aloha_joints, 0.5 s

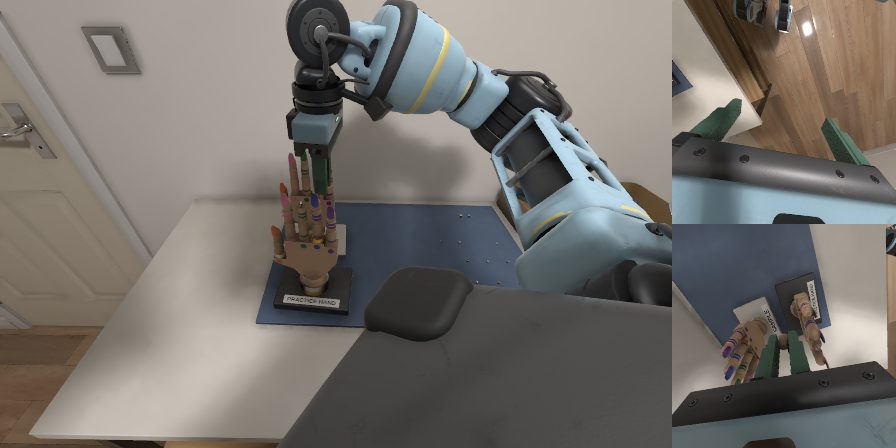R joints 133 68 -79 113 -77 110 -160, 432 -364 248, 1 -2 -100, -45 89 -2, 14. L joints 142 40 -62 119 130 -115 93, 322 173 366, 0 0 -100, 0 100 0, 110. Torso joints 376. Base. Head -52 40. Camera 177 -68 488, 47 -61 -64, -79 -61 0
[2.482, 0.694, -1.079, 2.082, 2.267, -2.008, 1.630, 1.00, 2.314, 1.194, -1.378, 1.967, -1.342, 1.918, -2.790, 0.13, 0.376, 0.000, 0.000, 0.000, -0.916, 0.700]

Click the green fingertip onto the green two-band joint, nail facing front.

[2.486, 0.692, -1.077, 2.080, 2.269, -2.009, 1.631, 1.00, 2.391, 1.059, -1.388, 1.948, -1.264, 1.942, -2.726, 0.00, 0.375, 0.000, 0.000, 0.000, -0.916, 0.700]
